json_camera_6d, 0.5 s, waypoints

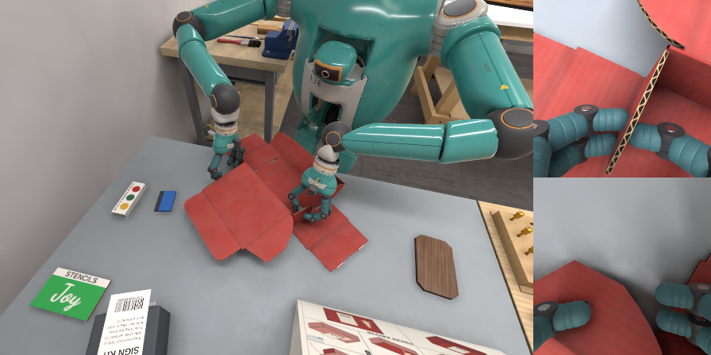R -126 -19 754, -11 74 67, 50 -54 68, 47, tips 0 -32 129, 12 32 131, -12 33 132. L 105 108 671, -25 87 43, -85 -41 32, 1, tips 0 12 128, 12 -3 129, -12 -10 132. Base. Camera 607, 2 -63 -78
{"right": {"position": [-0.126, -0.019, 0.754], "rotation": [-0.862, -0.404, 0.306, 0.495, -0.540, 0.680], "gripper": 0.047, "thumb": [0.000, -0.032, 0.129], "index": [0.012, 0.032, 0.131], "middle": [-0.012, 0.033, 0.132]}, "left": {"position": [0.105, 0.108, 0.671], "rotation": [-0.457, 0.284, -0.843, -0.852, -0.411, 0.324], "gripper": 0.001, "thumb": [0.000, 0.012, 0.128], "index": [0.012, -0.003, 0.129], "middle": [-0.012, -0.010, 0.132]}, "base": [0.000, 0.000, 0.000]}

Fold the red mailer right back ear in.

{"right": {"position": [-0.063, 0.008, 0.740], "rotation": [-0.867, -0.396, 0.303, 0.487, -0.546, 0.682], "gripper": 0.047, "thumb": [0.000, -0.031, 0.129], "index": [0.012, 0.031, 0.130], "middle": [-0.012, 0.035, 0.131]}, "left": {"position": [0.107, 0.117, 0.680], "rotation": [-0.445, 0.299, -0.844, -0.862, -0.400, 0.312], "gripper": 0.000, "thumb": [0.000, -0.003, 0.121], "index": [0.012, 0.006, 0.124], "middle": [-0.012, 0.006, 0.124]}, "base": [0.000, 0.000, 0.000]}
